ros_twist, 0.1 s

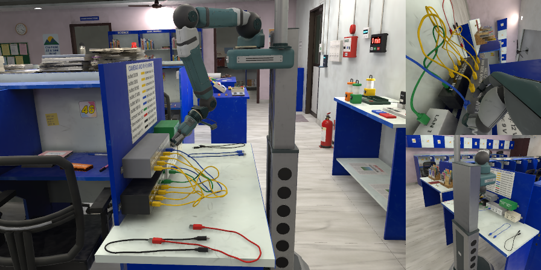R 373 274 172, 61 -3 -80, 20 97 11, 11, tips 18 29 106, 17 65 108, 6 43 74. Base. Camera 123 1575 546, 10 -97 -24, -100 -9 -3

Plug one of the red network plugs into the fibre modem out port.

twist: {linear: {x: -0.046, y: 0.006, z: 0.013}, angular: {x: -0.01, y: 0.00, z: 0.04}}
gripper: {position: 0.011}
thumb: {thumb_x: 0.000, thumb_y: 0.000, thumb_z: 0.000}
index: {index_x: 0.000, index_y: 0.000, index_z: 0.000}
middle: {middle_x: 0.000, middle_y: 0.000, middle_z: 0.000}
cmd_vel: {linear: {x: 0.000, y: 0.000}, angular: {z: 0.00}}
